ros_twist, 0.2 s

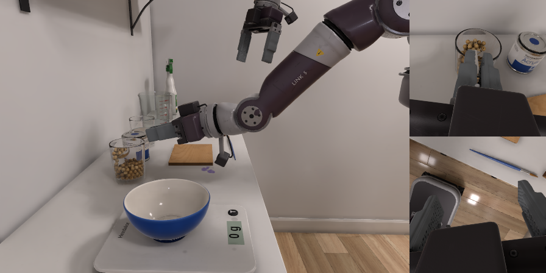R 503 -235 278, 22 14 -97, 56 -83 1, 94. L 738 -21 121, 92 -28 -27, -29 -96 0, 8. Camera 606 557 285, 4 -96 -28, -100 -4 0

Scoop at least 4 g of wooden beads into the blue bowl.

right_twist: {linear: {x: 0.000, y: 0.000, z: 0.000}, angular: {x: 0.00, y: 0.00, z: 0.00}}
right_gripper: {position: 0.094}
left_twist: {linear: {x: -0.030, y: 0.013, z: -0.018}, angular: {x: -0.11, y: -0.62, z: 0.00}}
left_gripper: {position: 0.000}
